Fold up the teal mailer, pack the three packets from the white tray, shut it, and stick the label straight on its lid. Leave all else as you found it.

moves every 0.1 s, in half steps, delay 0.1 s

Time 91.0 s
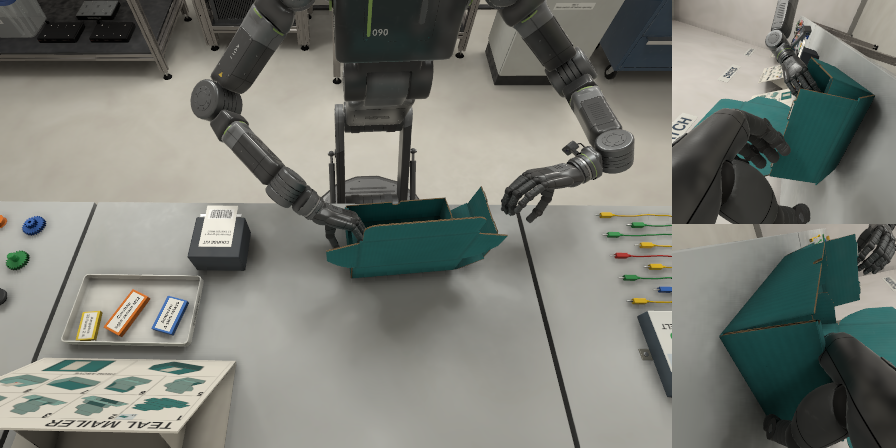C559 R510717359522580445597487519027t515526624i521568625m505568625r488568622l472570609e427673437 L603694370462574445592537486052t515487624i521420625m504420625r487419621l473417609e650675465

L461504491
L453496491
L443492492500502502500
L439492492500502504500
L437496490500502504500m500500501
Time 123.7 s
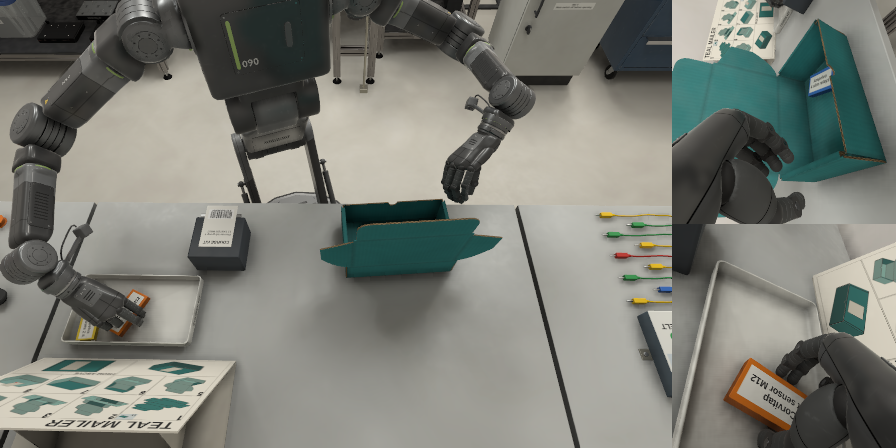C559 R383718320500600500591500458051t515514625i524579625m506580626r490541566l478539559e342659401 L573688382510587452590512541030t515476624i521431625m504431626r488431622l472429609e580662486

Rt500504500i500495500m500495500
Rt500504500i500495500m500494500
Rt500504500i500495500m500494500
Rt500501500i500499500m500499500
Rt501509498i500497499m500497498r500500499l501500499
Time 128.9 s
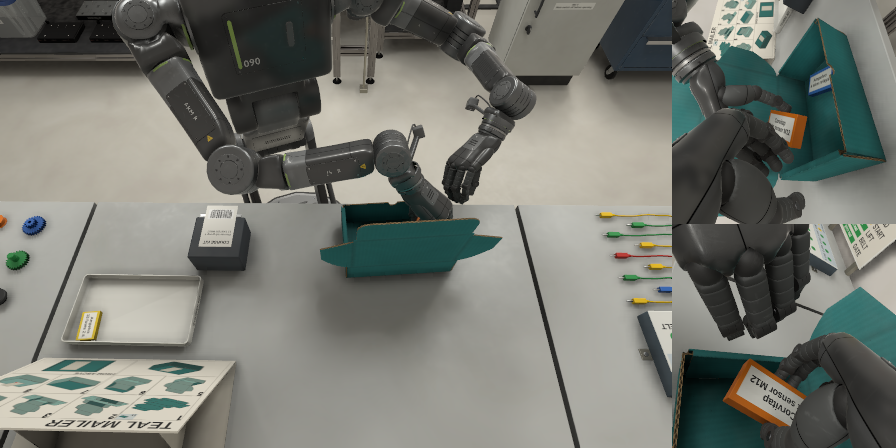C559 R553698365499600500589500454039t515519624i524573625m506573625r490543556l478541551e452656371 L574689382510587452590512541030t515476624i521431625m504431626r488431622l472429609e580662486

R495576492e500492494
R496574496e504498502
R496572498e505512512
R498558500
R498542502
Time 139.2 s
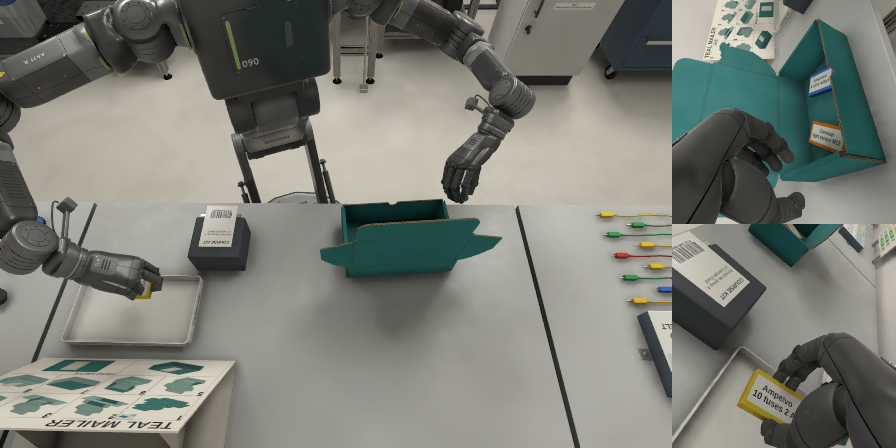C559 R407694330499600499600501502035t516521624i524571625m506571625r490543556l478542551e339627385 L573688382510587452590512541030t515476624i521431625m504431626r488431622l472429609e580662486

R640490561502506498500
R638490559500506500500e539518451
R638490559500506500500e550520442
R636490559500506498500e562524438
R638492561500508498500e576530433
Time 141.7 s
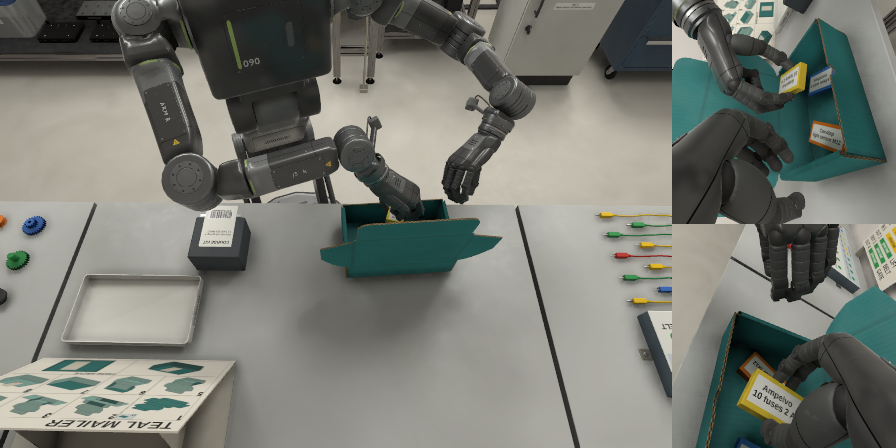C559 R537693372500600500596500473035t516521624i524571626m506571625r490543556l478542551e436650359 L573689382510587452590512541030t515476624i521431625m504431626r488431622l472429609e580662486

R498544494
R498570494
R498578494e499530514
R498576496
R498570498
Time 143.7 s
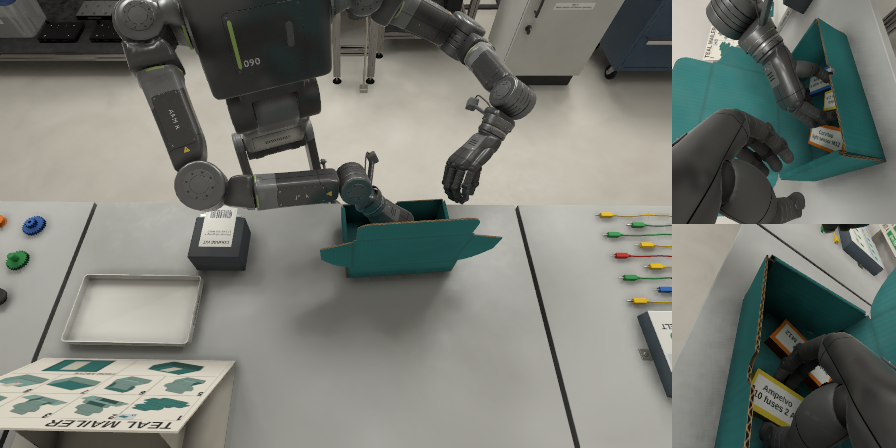C559 R537719371500600500596500473047t515516624i524577625m506577625r490541557l478541552e435661365 L573689382510587452590512541030t515476624i521431625m504431626r488431622l472429609e580662486

Rt499497500m500503500l501499504
R498492500t499500500r500500503
R498462500t500501500r500500502l501499503
R500422500m500499500r500500502
R498392504t500502500r500500502l500499503e506448474
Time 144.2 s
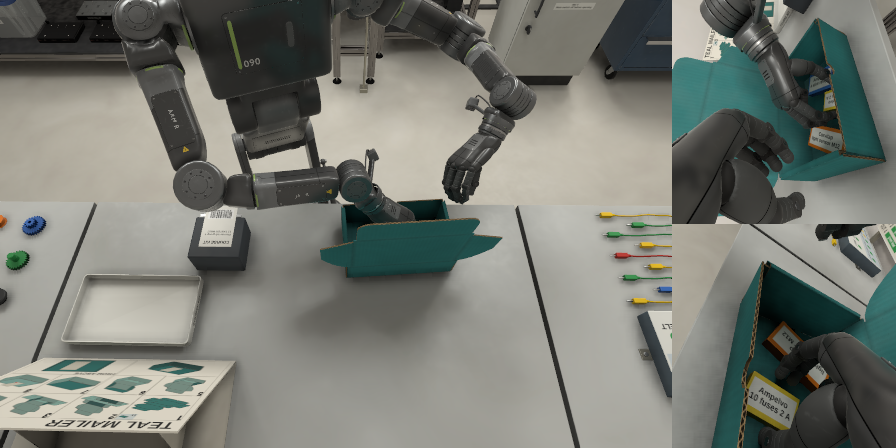C559 R537712371500600500596500473050t515514624i524579625m506580625r490540563l479539557e435658363 L574689382510587452590512541030t515476624i521431625m504431626r488431622l472429609e580662486

R494382506t500501500i500499500r500500502
R486394507m500499500r500500502
R472418502500502502500l500501501
R439450494500506502500
R409474484500510500500
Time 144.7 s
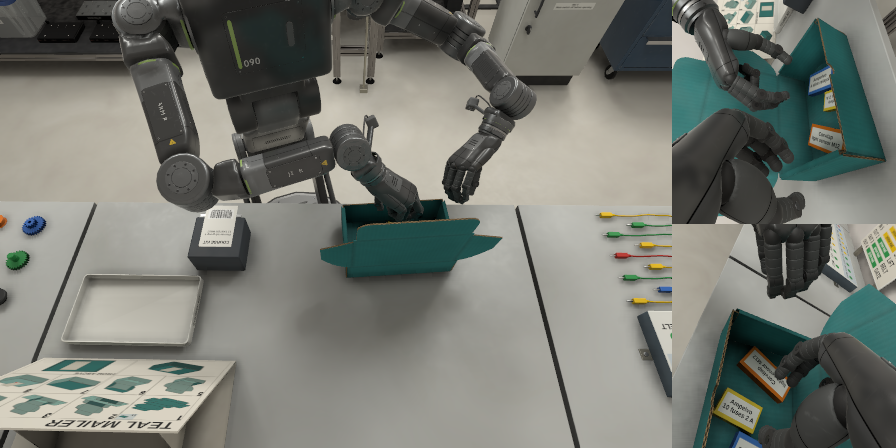C559 R532690371500600499596500471048t515515624i524578625m506578625r490540566l479539559e432648357 L574689382510587452590512541030t515476624i521431625m504431626r488431622l472429609e580661486

R384492478500512500500e396500475
R374496475500512500500
R370498475500512500500
R374498475502512500500
R386498478502512502500
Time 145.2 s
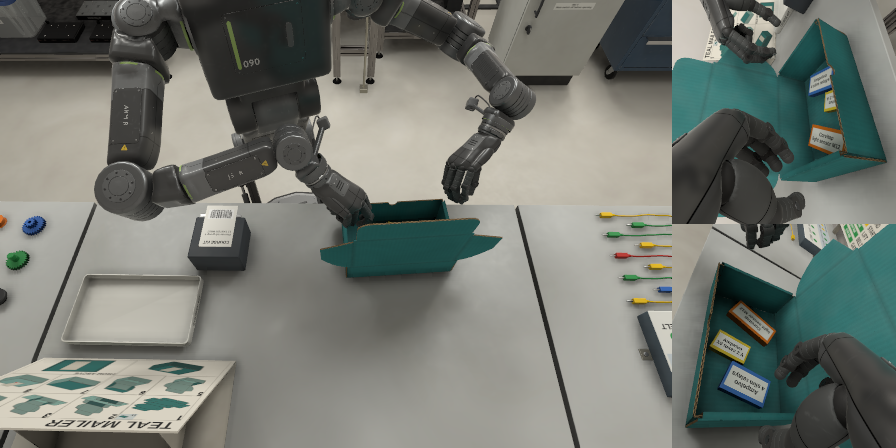C559 R502688365501600499592499462048t515515624i524578625m506578625r490540566l479539560e403649353 L573689382510587452590512541030t515476624i521431625m504431626r488431622l472429609e580662486

R405500482500510502500
R443500490e446488506
R476500496
hold
hold
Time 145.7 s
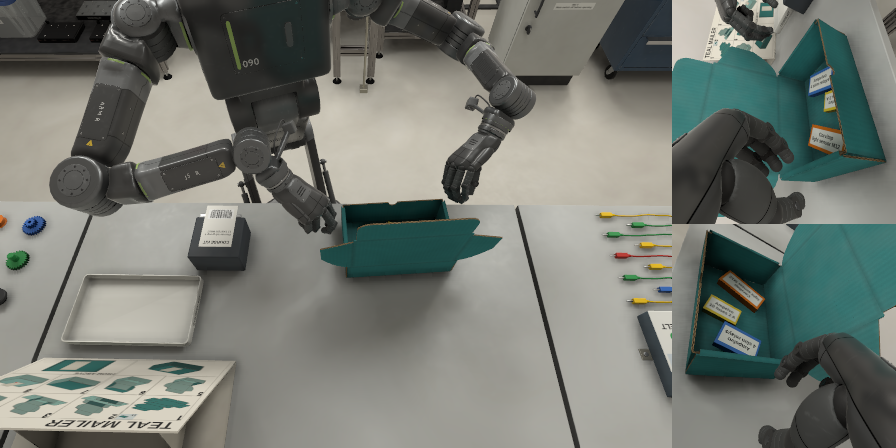C559 R489689363500600499591500458048t515515624i524578625m506578625r490540566l479539560e390647355 L573689382510587452590512541030t515476624i521431625m504431626r488431622l472429609e580662486

hold
B500502499
B499509495
B498519491
B498528486
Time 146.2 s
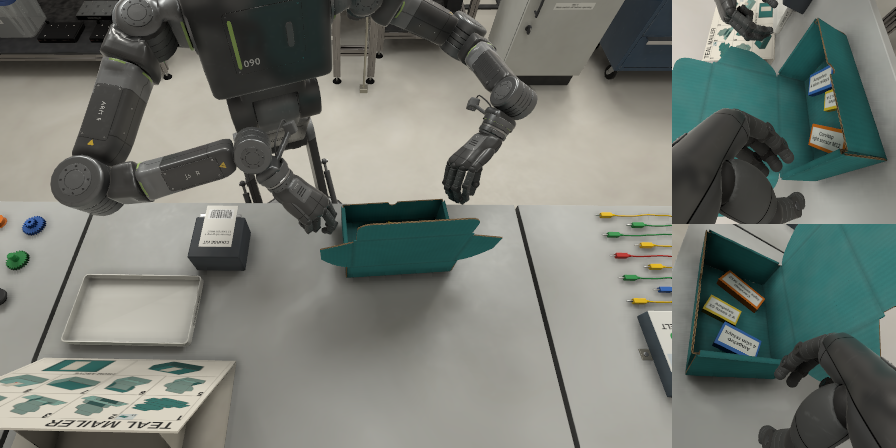C559 R490689363500600500590499456048t515515624i524578625m506578625r490540566l479539560e392647357 L575688381510587453591512540030t515476624i521431625m504431626r488431622l472429609e584662486

B498537481
B497545477
B496551474
B496555472
B497557471
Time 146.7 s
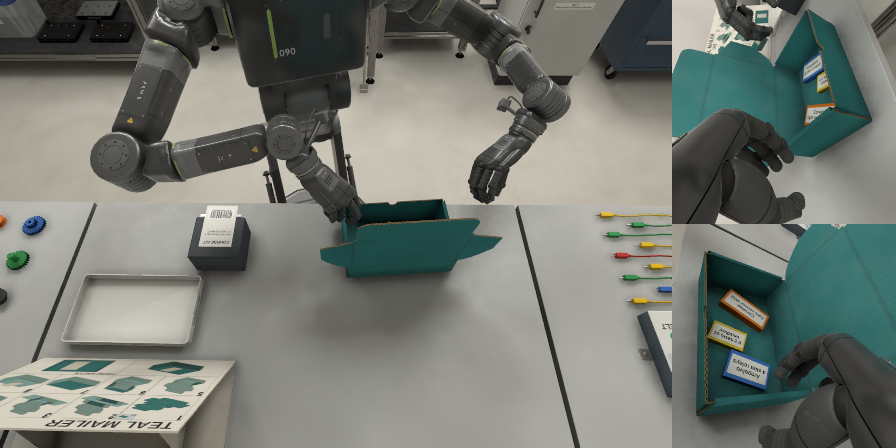C559 R506689371500600499586500449048t515515624i524578625m506578625r490540566l479539560e407647373 L592689382505587452594512532030t515476624i521431625m504431626r488431622l472429609e609662485

B497559470
B496559470
B496556472
B497551474
B497546477
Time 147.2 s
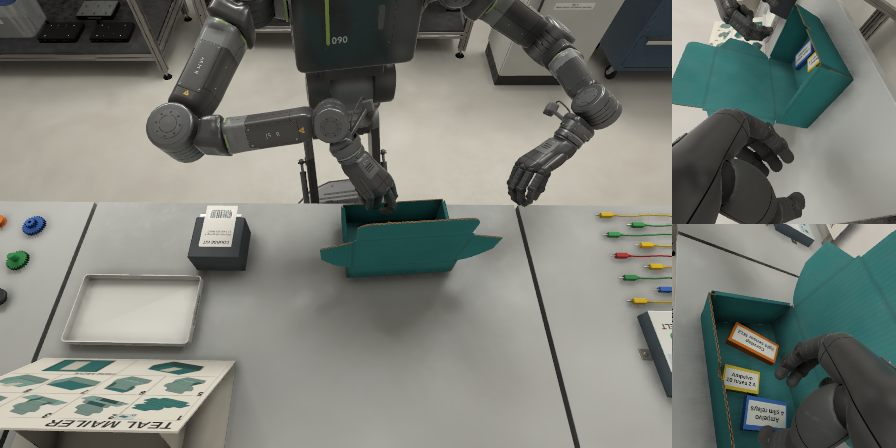C559 R526688378500600499580500440048t515515624i524578625m506578625r490540566l479539560e427647390 L613689379500587451597512522030t515476624i521431625m504431626r488431622l472429609e640662480

B497539480
B498531484
B499521489
B499511494
hold
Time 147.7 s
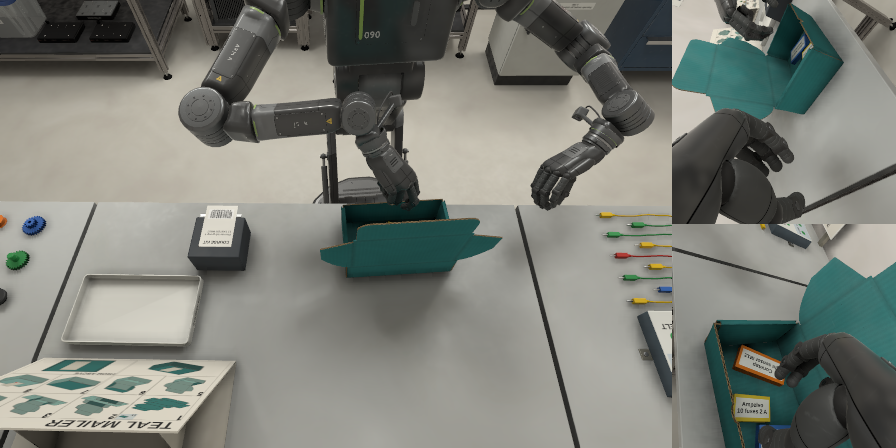C559 R536689380500600499577500436048t515515624i524578625m506578625r490540566l479539560e437647398 L622689377497587451598512517030t515476624i521431625m504431626r488431622l472429609e655662476

hold
hold
hold
hold
hold
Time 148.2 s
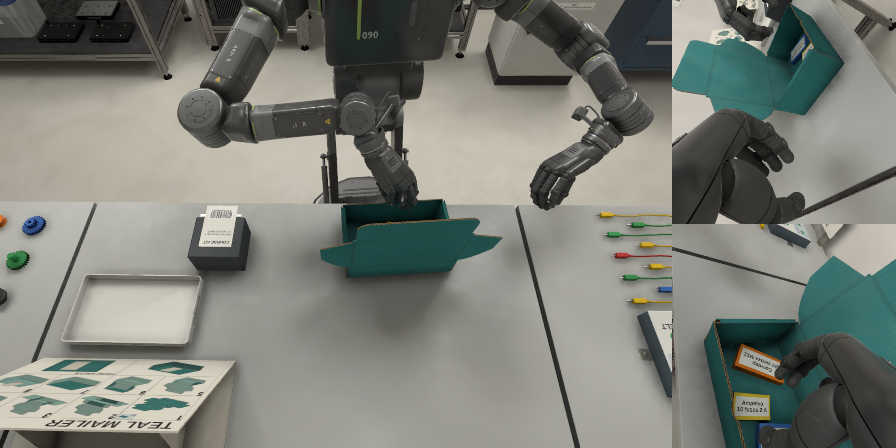C559 R535689380500600499577500436048t515515624i524578625m506578625r490540566l479539560e437647398 L621689377497587451598512517030t515476624i521431625m504431626r488431622l472429609e655662476

hold
hold
hold
Re504516506
Re509544515
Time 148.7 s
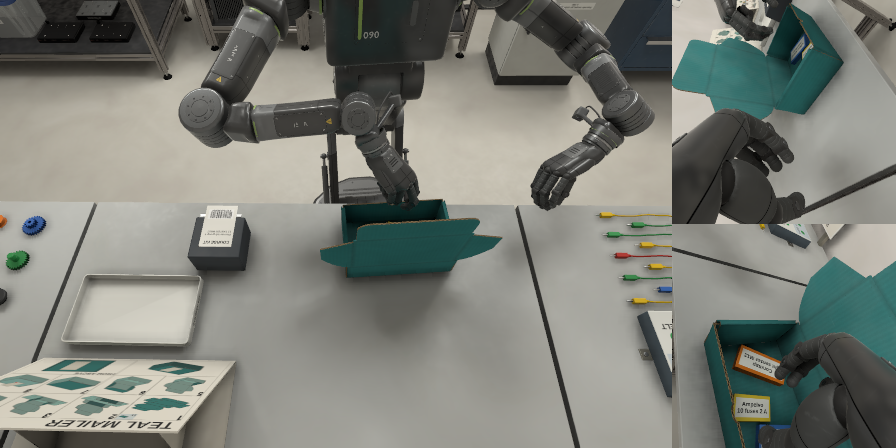C559 R535688380500600499577500436048t515515624i524578625m506578625r490540566l479539560e437648398 L621689377498587451598512517030t515476624i521431625m504431626r488431622l472429609e655662476

Re516566525
Re520574531
R498498500e524574534
Re531574536
Re535572538
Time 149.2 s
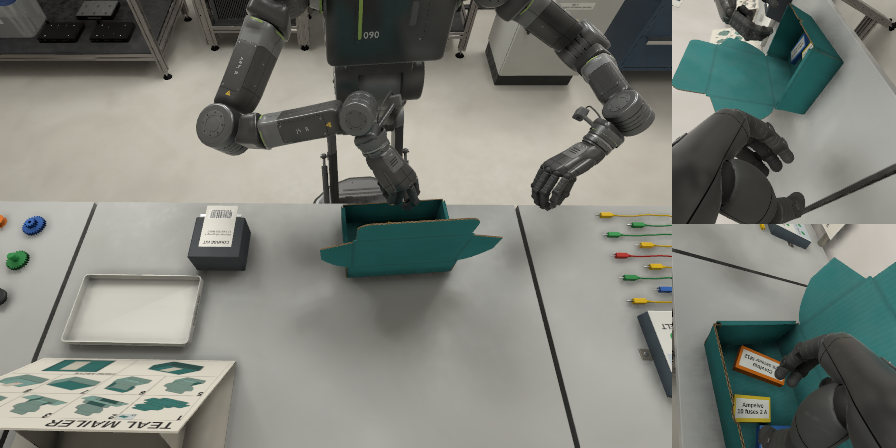C559 R535688380500600500577500436048t515515624i524578625m506578625r490540566l479539560e442665406 L622689377497587451598512517030t515476624i521431625m504431626r488431622l472429609e655662476

Re539570541
Re541560539
hold
hold
hold
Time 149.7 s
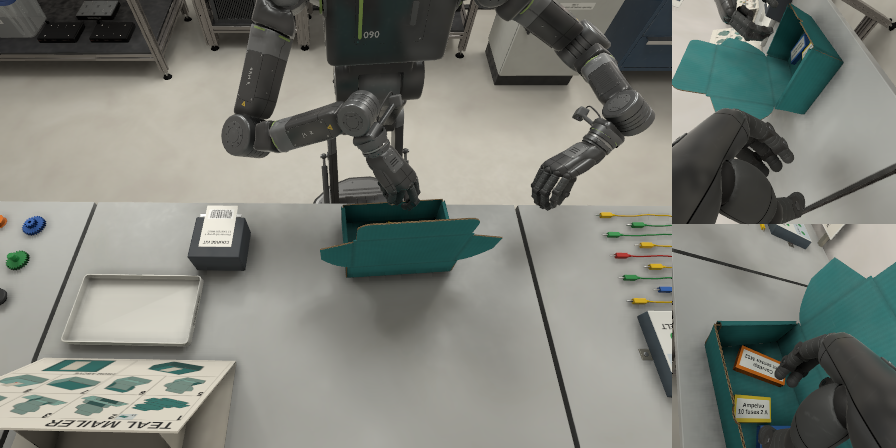C559 R535688380500600500577500436048t515515624i524578625m506578625r490540566l479539560e449676413 L622689377497587451598512517030t515476624i521431625m504431626r488431622l472429609e655662476

R465490492496496494500 L461504493498502500500
R433482483491490489500 L425508485494506498500
R406476474489486483500 L392510479492510499500
R396474471489484481500 L384510478490510499500
R394472469489484481500e394462561 L380512476490510499500
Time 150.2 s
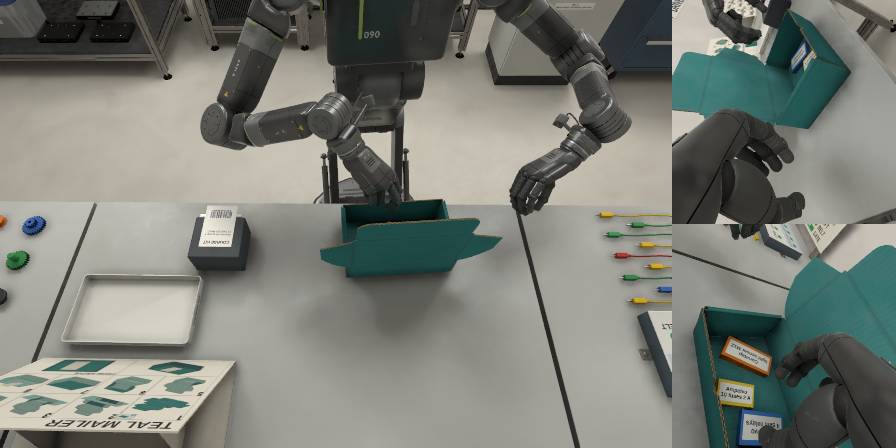C559 R520684375510599493581488443048t515515624i524578625m506578625r490540566l479539560e430672421 L604691373495585448599512511030t515476624i521431625m504431626r488431622l472429609e650668470

R396472469489484481500e404458565 L382512478490510499500
R398472469489482481500 L382512478488510499500
R396472469489484481500 L384514478488510499500
R410474472489486483500 L398514481490510499500
R428480479491490487500 L417518484494508500500
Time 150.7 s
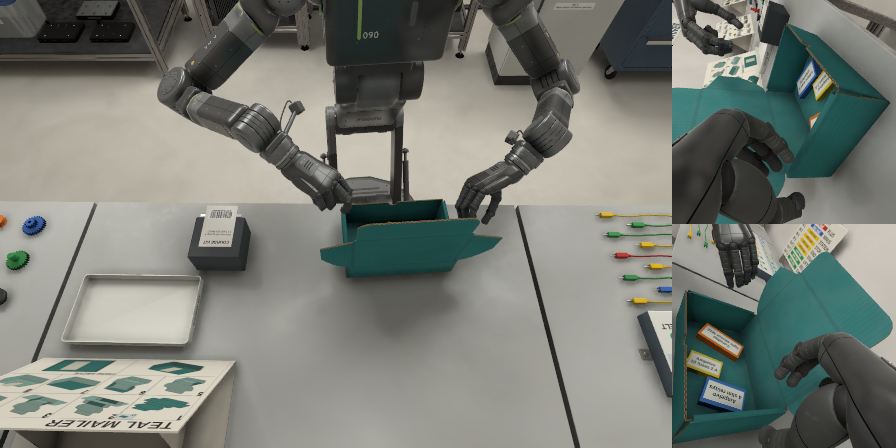C559 R495678367527595486585470456048t515515624i524578625m506578625r490540566l479539560e409660436 L575695367492580441599511502030t515476624i521431625m504431626r488431622l472429609e638679457

R459488489495494492500 L447528490496504500500
R486494495 L474540494
L492552497e479520513
R504498502 L498562498
L498568498
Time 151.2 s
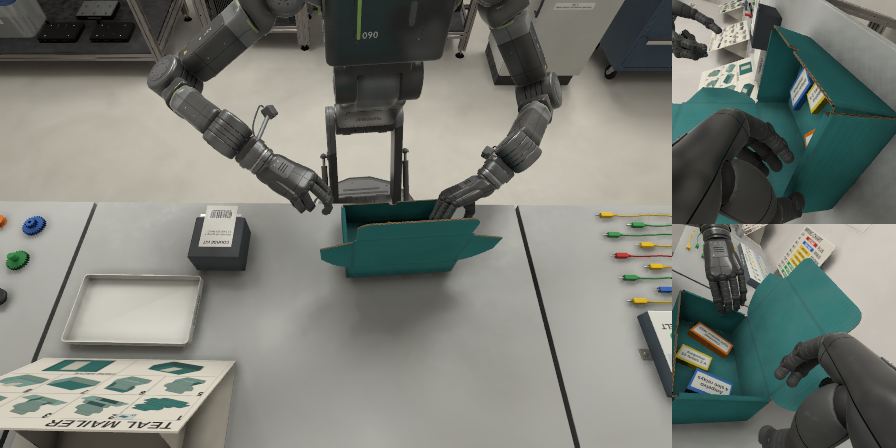C559 R490676365531594485585466459048t515515624i524578625m506578625r490540566l479539560e407658438 L567706365491579440599511500030t515476624i521431625m504431626r488431622l472429609e631684457

L498564498
L498550500
L500534500
L502524502
L504530502
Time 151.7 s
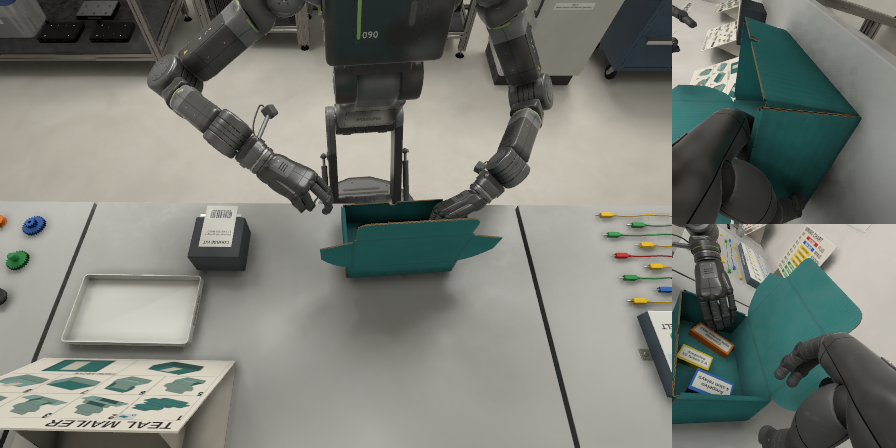C559 R490676366531594485585466459048t515515624i524578625m506578625r490540566l479539560e407658438 L566715364490578439599512500029t515476624i520432624m504431626r488431622l472429609e629686459

Li501499501
L504528500i501499502
hold
Li502498502
Li503497502
hold
Li504496502
R504502494
R503502492 Li504495502
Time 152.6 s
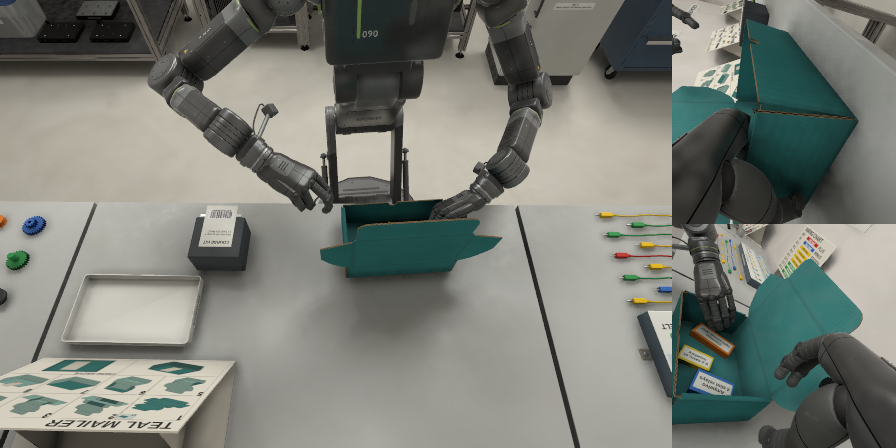C559 R490676366531594485585466459048t515515624i524578625m506578625r490540566l479539560e407658438 L566715365489578438599514499029t515476624i519433625m504431626r488431622l472429609e629686460

Li504495502
Li505495502
Li505495502
Li505495502
Ri500501500
Rt500496501i500506501m500503501r500500502 Li505494502
Rt500487501i499513501m499511501r499498516l501497508
Rt500479500i498521500m499520501r498517545l500503531
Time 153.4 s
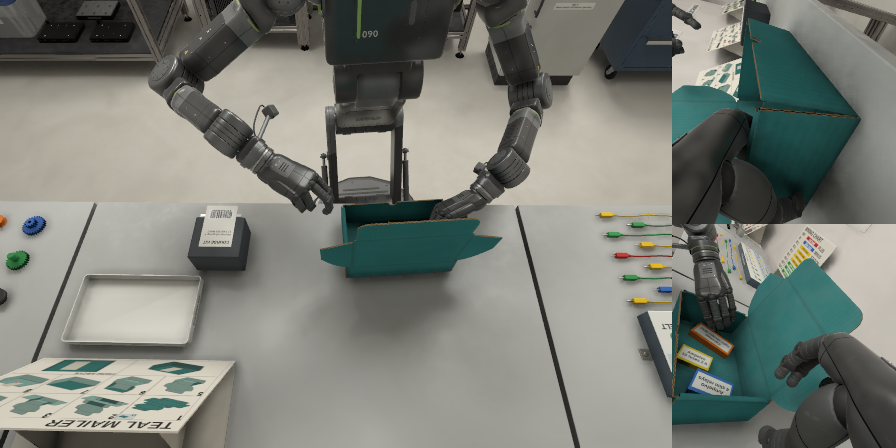C559 R490676365531594485585466459054t515513625i524582626m506580626r490540567l479539560e407658438 L566715364489578438599514500029t515476624i521433625m504431626r488431622l472429609e629686459

Rt500478498i497520498m498523499r497553552l496531547 Li505493502
Ri498511498m498517499r498567534l491561533
Ri499506498r500542510l492556511
Rr500517498l498530497
Rr500507499l501510496 Li504493501
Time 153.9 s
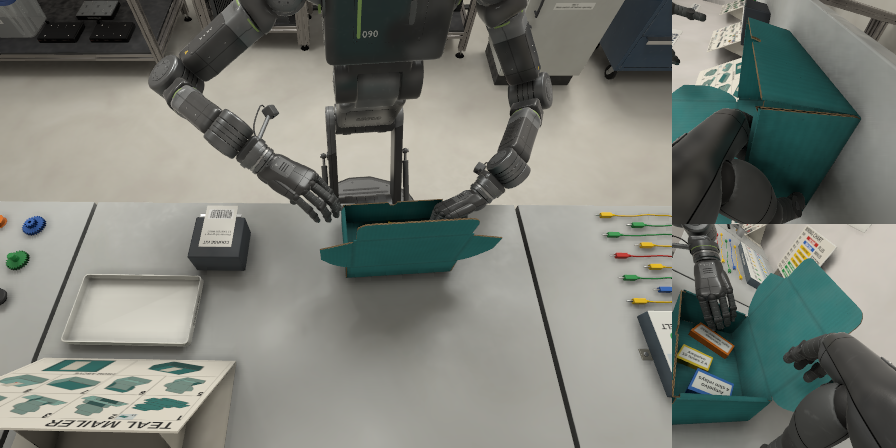C559 R490676365531594485585466459096t515488623i521605624m504606626r488600623l471596606e407658438 L566715364489578438599514500029t515476624i522432626m504431626r488431622l472429609e629686459

Rl501507496
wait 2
Rl500502499
Li503494502
hold
L502530502504502494500
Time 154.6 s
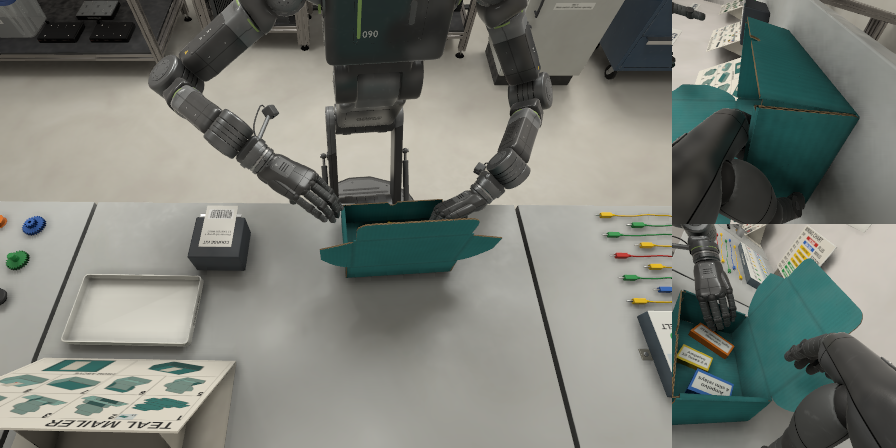C559 R490676365531594485585466459096t515488623i521606624m504606626r488607622l472604602e407658438 L567715364489578438599514500030t515476624i521431626m504431626r488431622l472429609e629686460

hold
L502528502
hold
hold
Li504495501
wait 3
Li504496501
hold
hold
R508476465507504487500t500507501i500492501m500497499r500497500l500498501 Li504496501
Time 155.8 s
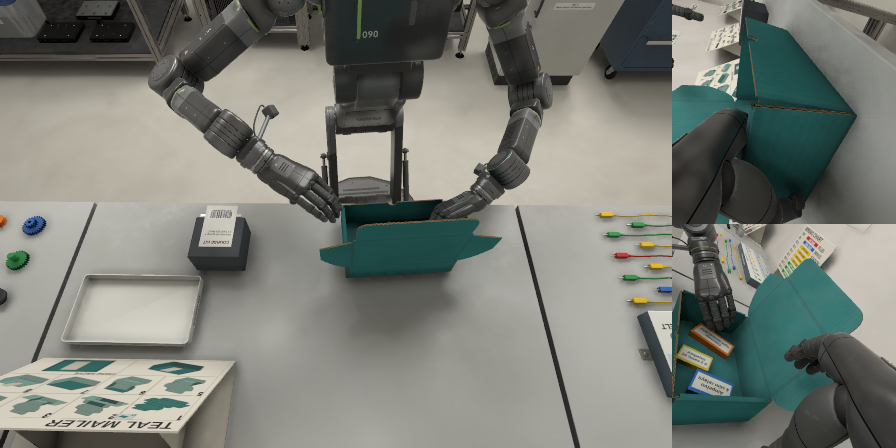C559 R490676365531594485585466459096t515488623i521606624m504606626r488607622l472604602e407658438 L567716364489577438599513499030t515476624i521431625m504431626r488431622l472429609e629686460

R515450433514508473500t500513501i500486501m500491499r500491500l500494503
R524430408519512463500t500515501i500485501m500488500r500489500l500492504
R525428402521514460500t500507500i500494500m500487500r500489500 Li504497501
R528430406519514463500t500505500i500496500m500494500r500491500l501495502
R530440418518512465500m500495500r500496500l501494503
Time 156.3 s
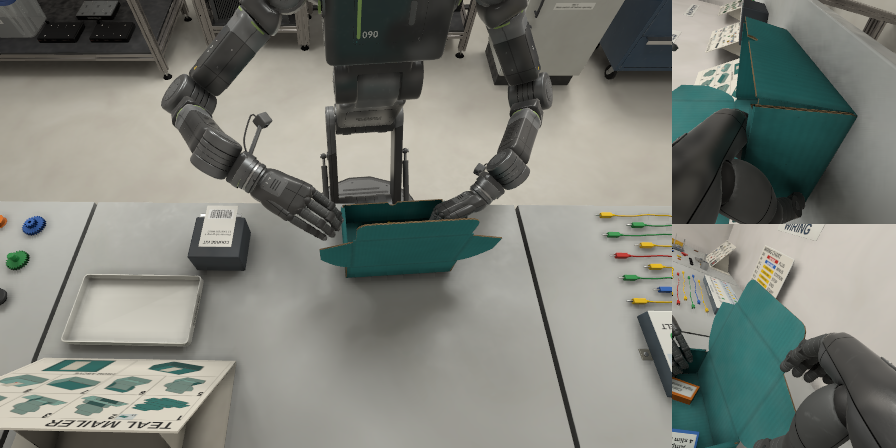C559 R496661346555583494568451446072t515503624i521590625m504591625r488592622l472595607e419662422 L567716364489577438599513499030t515476624i521431625m504431626r488431622l472429609e629686460

R538462439512508475500t500505500i500497500m500499500r500497500
R548486463507506485500t500510500i500495500m500498500
R561506480504504494500t499500500i500500501m500498500 Li503496502
R568518491t500497500i500501500
R566520496498500498500i500502500
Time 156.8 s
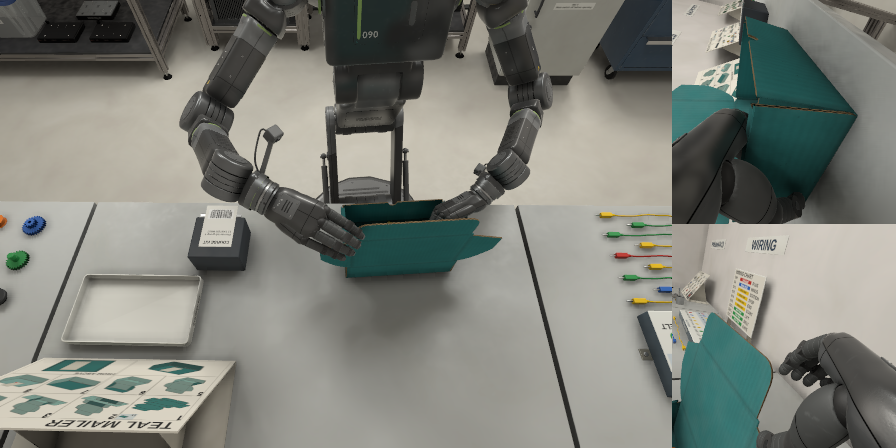C559 R509657337565576498559447439065t515508625i521587626m504588625r488589622l473590609e430665414 L567716364489578438599513499029t515476624i521432625m504431626r488431622l472429609e629686460

R558520498496498498500
R538514499488494495500
R516510503477488492500 Li498502499
R502506504469484490500 Li497503499
R498508504465482488500
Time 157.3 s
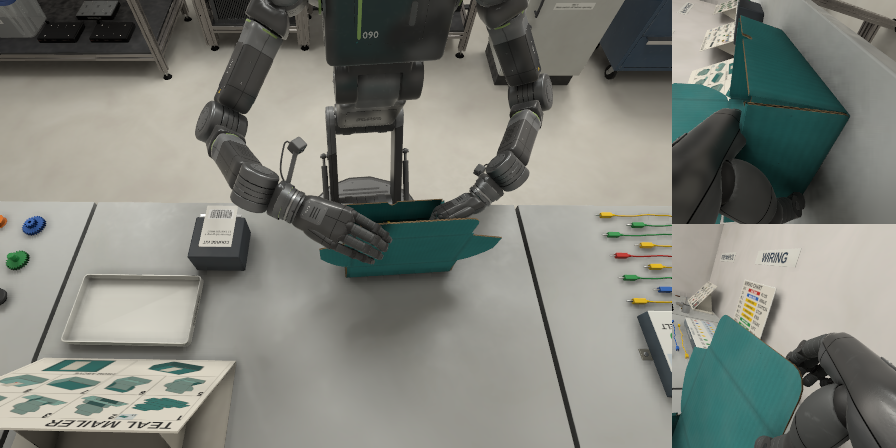C559 R517660337569572492560437451067t515506624i521588625m504588625r488589622l473590609e436670414 L567718364490580440599512499030t515476624i522430626m504431626r488431622l472429609e629686459

R498508504465480488500
R498508504465480488500 Li500501499
R499504508465478490500
R499504512465476492500
R499506514468474494500t497500500
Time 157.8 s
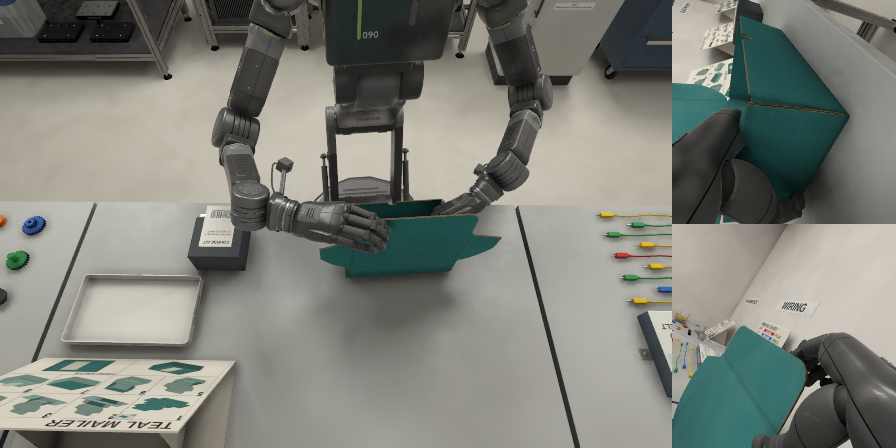C559 R517661339577562486560421484068t519506625i520589625m504588625r488589622l473590609e443676415 L567718364490580440599512499030t515476624i521431625m504431626r488431622l472429609e629686459

R499508514468472496500t494500500
R499510512466472498500i501498500
R499512512466472500500t490499499i502496500
R499518512466470502500t489498499
R501524514466470504500t488498499
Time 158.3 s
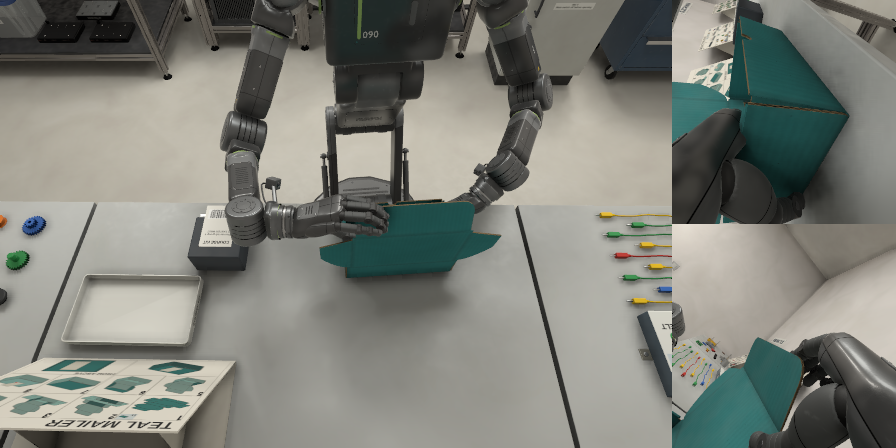C559 R517663343581557488558421519066t521509624i520591625m504588625r488589622l473590609e447674411 L567718364490580440599512499030t515476624i521431625m504431626r488431622l472429609e629686459

R501532514466472508500t487496499i503495501
R501542514469476510500t487494499i503494501
R501554508478484507500t488493499i503494501
R500560504t490491499i503494501
R500546502t491490499
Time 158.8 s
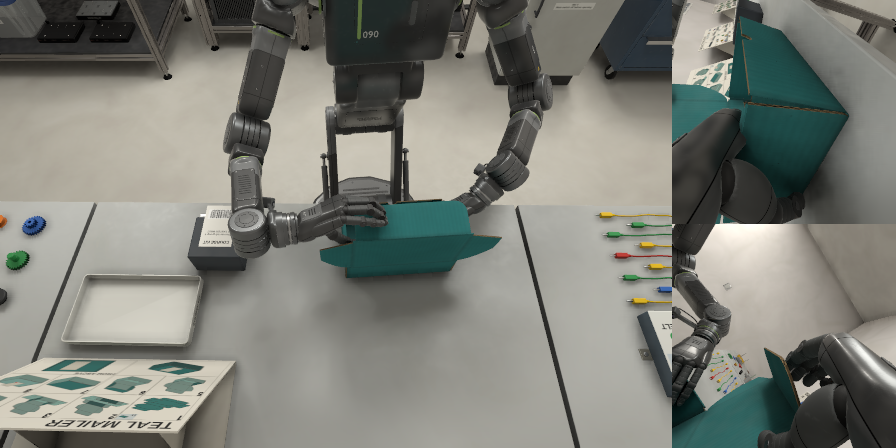C559 R517672346581558489556429542063t512511624i521589625m504588625r488589622l473590609e450674410 L567718364490580440599512499030t515476624i521431625m504431626r488431622l472429609e629686459

R500524500500498502500t494489499
Rt496489499i502495500
Rt498489499
Rt499489499i501496500
Rt499490499
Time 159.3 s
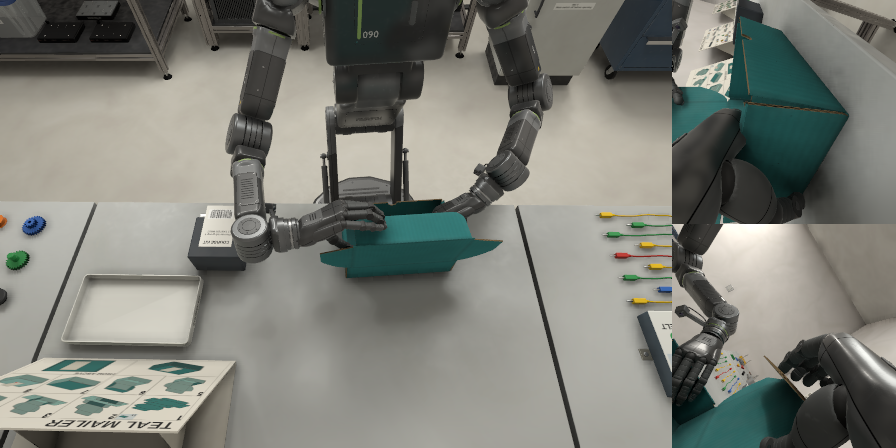C559 R517674346581558490556429543067t511506624i522587626m504588625r488589622l473590609e450674410 L567718364490580440599512499030t515476624i521431625m504431626r488431622l472429609e629686459

R500492494t499488498i500499500m500503500r500502500l500502499
R499466492502502502500t499488498i500501500e489486491
R489450487508508499500t499490498
R471450484520516497500t498495499i500501500
R446466480530520494500t500505501i499496500m500498500r500496500l500497501
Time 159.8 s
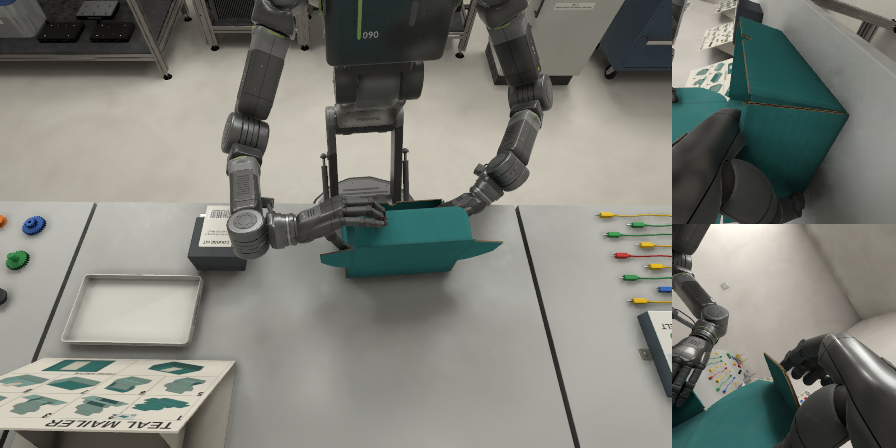C559 R515666344581558489557426535080t514495623i522589626m504591625r488591622l473592608e447672409 L567718364490580440599512499030t515476624i521431625m504431626r488431622l472429609e629686459

R426482477536518494500t501512502i499495500m500497500r500493500l500494501
R406500476536512496500t501512502
R392520479532502500500t501510501i499499500r500504500l500504499
R393530485532500502500t500498500i500506500m500502500l500504500 L504496502
R405526492536510502500 L508470503
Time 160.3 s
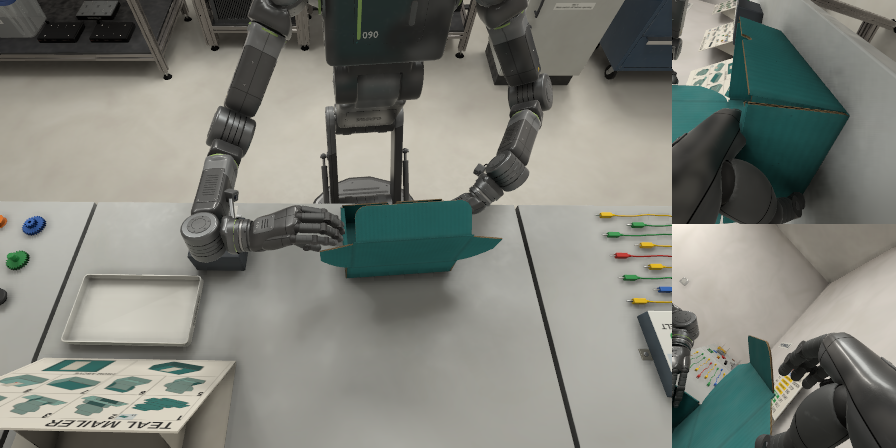C559 R492668339582558499558419507065t515508625i521587626m504588625r488589622l472592608e440668409 L567717364490580441599511499030t515476624i521431625m504431626r488431622l472429609e629686459

R432514501542526503500t500495499i500504500l500501500e450502537 L512434505502496502500
R461502511542540505500e439520568 L513400507512492505500e517482481
R483490517543548507500 L515388507521484511500
R491486519543550507500 L520394503527476518500
R493484515543552507500 L530410494530468528500
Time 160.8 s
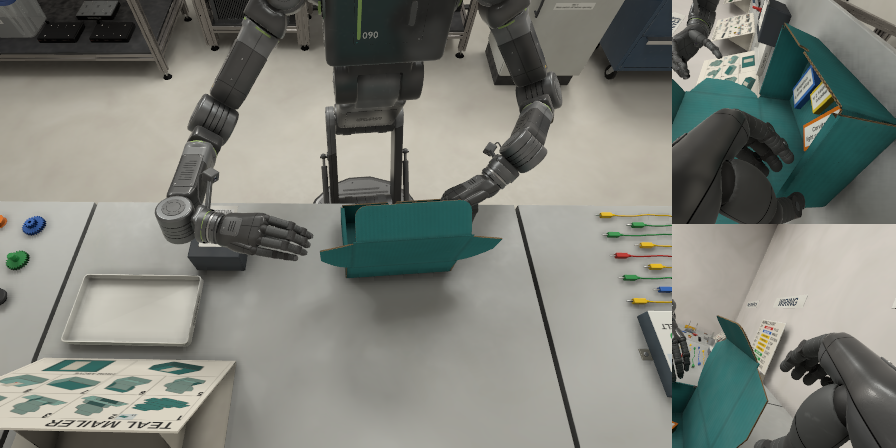C559 R481669341578562495555427459073t515503624i521591626m504590625r488591622l472592608e425671425 L570696366490586450598517511030t515476624i521431625m504431626r488431622l472429609e633681454

R495488512543552507500 L535434488530462534500
R495488514541552507500 L539452483529458538500
R495486514543552507500 L541458481529458538500
R495484514541550507500 L539462483527460538500
R497486512538546505500 L537466485525462536500
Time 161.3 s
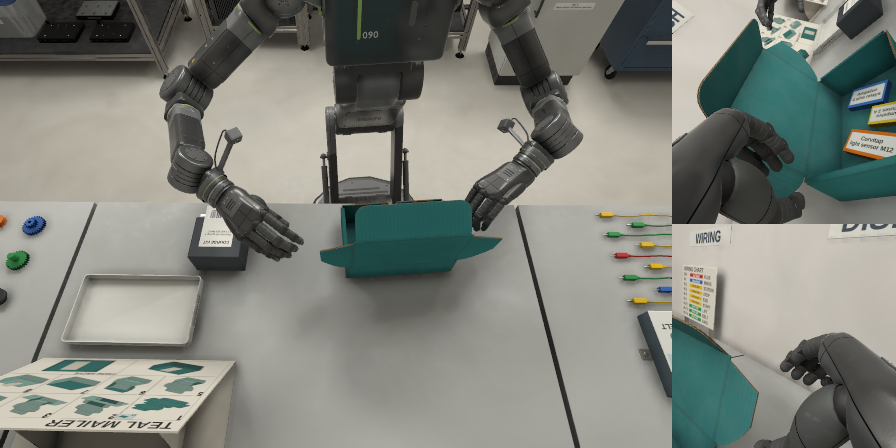C559 R479666343569571486532454417073t515503624i521591626m504590625r488591622l472592608e408660439 L579683362476591467578538549030t515476624i521431625m504431626r488431622l472429609e634681454

R497486510530540504500 L535470486524462534500
R498492506518524501500e484472505 L537468483524460534500e490510505
L539466483525458536500
R500500500502502500500 L541464483527458538500
L539464483527458538500
